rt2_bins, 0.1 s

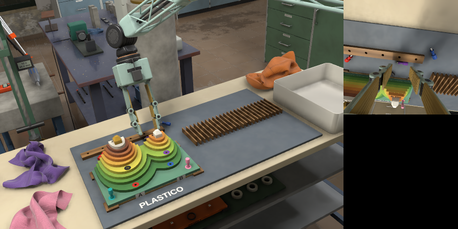R 922 326 68, -39 18 -90, -40 -92 -1, 56. Camera 116 1029 751, 59 -62 -52, -75 -65 -9

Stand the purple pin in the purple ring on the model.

0 128 128 128 128 128 128 173
